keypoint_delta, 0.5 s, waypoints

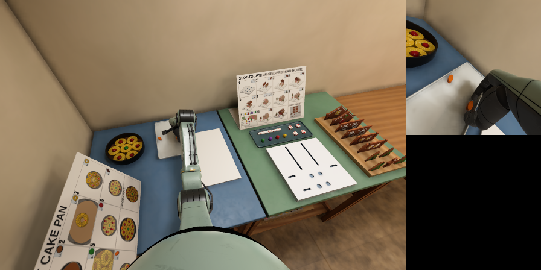R -138 741 657, 0 100 0, -41 0 91, 20, tips 19 29 149, 20 83 150, 8 52 90, -13 48 79. Base. Camera 766, 0 74 67, 100 0 0

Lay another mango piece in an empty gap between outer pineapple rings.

R500500500492500518508500482t500509500i501491500m500500499r500500500 B500500500
